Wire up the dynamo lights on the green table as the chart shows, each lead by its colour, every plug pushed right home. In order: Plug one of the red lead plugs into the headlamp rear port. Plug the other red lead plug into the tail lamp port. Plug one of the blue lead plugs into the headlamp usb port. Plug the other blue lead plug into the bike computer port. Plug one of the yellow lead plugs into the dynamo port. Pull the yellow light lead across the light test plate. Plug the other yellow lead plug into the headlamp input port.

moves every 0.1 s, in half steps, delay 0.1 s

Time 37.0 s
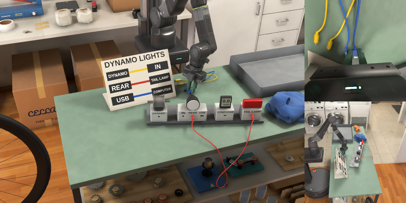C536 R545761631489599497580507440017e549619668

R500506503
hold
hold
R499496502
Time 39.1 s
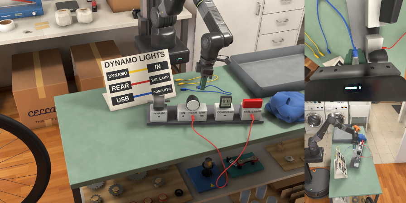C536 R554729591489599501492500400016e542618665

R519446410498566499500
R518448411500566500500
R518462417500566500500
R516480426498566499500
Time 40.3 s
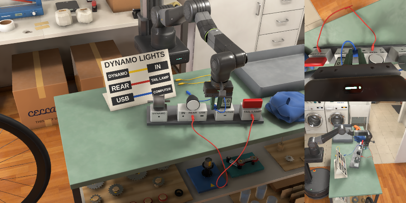C536 R563731554499599511400500495016e547655638

hold
hold
R500524503
R500550503501502498500
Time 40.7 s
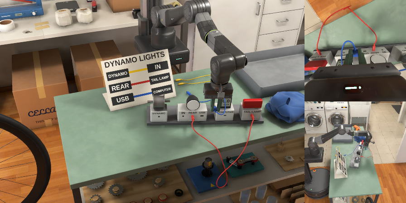C536 R563732554499599510400500498016e547655638

R500564503
R495562503
R485548509
R476528511
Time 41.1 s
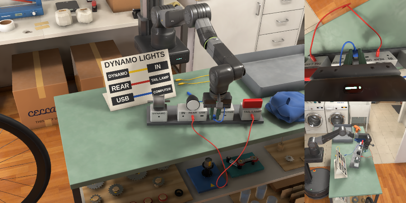C536 R562745554500599511400500498016e547660635

R464512512
R457504514500502500500
R464502512
R476500511
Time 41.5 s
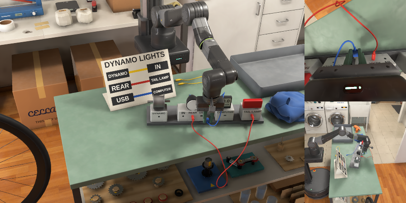C536 R555750556500599511400500499016e543657636

R488502511
R494500513
R497498513
R500498513
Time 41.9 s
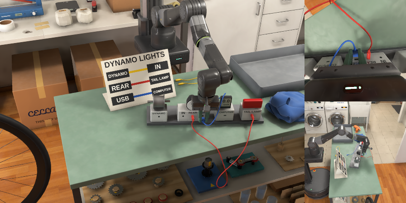C536 R552751559500599511400500499016e542654636

R500498513
R500498516
R501500518
R499500520
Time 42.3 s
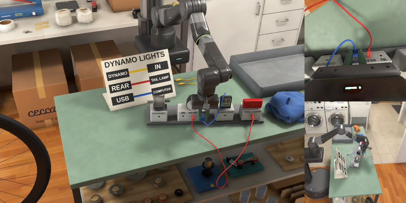C536 R552750560500599510400500499016e542651638

hold
hold
R501500506
R500500503
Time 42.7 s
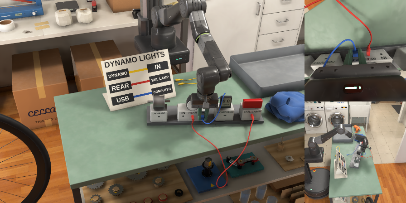C536 R552750562500600510400500499016e542649639

R502500501
R500498500
hold
hold
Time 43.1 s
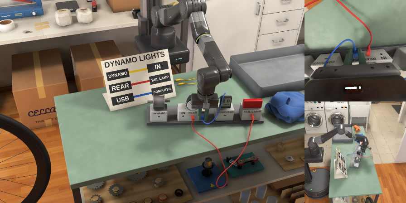C536 R552750562500599511400500499016e542651638

R500498500498500499515
hold
R500498500500500500500
hold
hold
